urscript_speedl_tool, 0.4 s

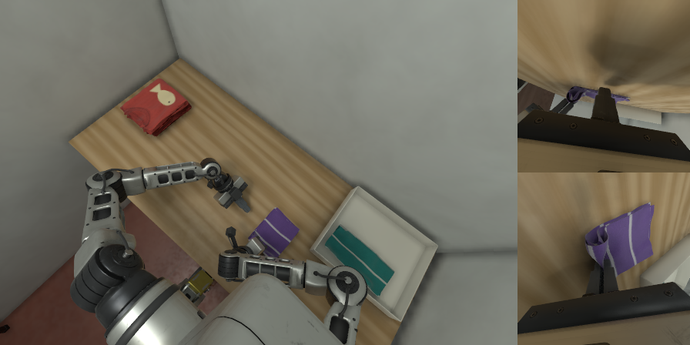R 73 846 32, 47 85 23, 61 -50 61, 3. L 19 848 170, 59 65 -49, 64 0 77, 0. Base. Camera 1653, 7 94 35, 100 -8 0

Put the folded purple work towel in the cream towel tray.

speedl(in_tool([-0.005, 0.062, -0.044, 0.27, 0.01, -0.05]), a=5) # right
rq_move(246) # right
speedl(in_tool([0.000, 0.000, 0.000, 0.00, 0.00, 0.00]), a=5) # left
rq_move(252) # left
set_base([0.000, 0.000, 0.000])
